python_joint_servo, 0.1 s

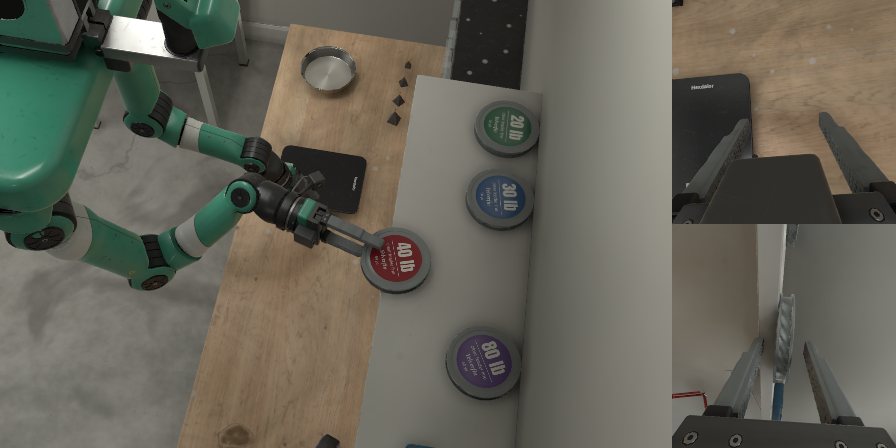R joints -33 16 113 119 59 -47, 504 -94 1440, 96 -28 0, 0 0 100, 46. L joints 0 -7 81 0 -45 0, 330 200 984, 48 0 -88, 0 -100 0, 80. Torso joints 604. Base. Camera 527 -698 2674, -7 46 -89, 98 18 2
right.servo_j([-0.569, 0.285, 1.968, 2.079, 1.035, -0.825])
right.gripper.move(0.046)
left.servo_j([0.000, -0.121, 1.410, 0.000, -0.789, 0.000])
left.gripper.move(0.080)
torso.move(0.604)
base.move(0.000, 0.000, 0.000)

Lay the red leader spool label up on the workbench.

right.gripper.move(0.016)
